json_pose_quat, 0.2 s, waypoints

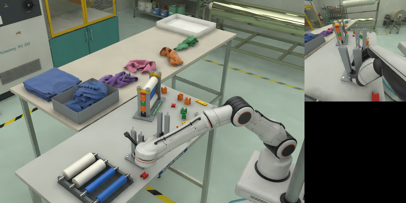R 630 348 58, 62 -12 -78, -17 -99 2, 33, tips 21 39 177, 34 94 178, 9 94 178, -14 57 94, -31 56 84. Base. Camera -39 1300 1103, 44 -71 -54, -85 -53 0
{"arm": {"position": [0.630, 0.348, 0.058], "rotation": [0.037, 0.940, -0.077, 0.332], "gripper": 0.033, "thumb": [0.021, 0.039, 0.177], "index": [0.034, 0.094, 0.178], "middle": [0.009, 0.094, 0.178], "ring": [-0.014, 0.057, 0.094], "little": [-0.031, 0.056, 0.084]}, "base": [0.000, 0.000, 0.000]}

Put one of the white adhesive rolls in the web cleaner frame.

{"arm": {"position": [0.631, 0.348, 0.110], "rotation": [0.037, 0.940, -0.078, 0.331], "ring": [-0.014, 0.058, 0.093], "little": [-0.030, 0.056, 0.084]}}
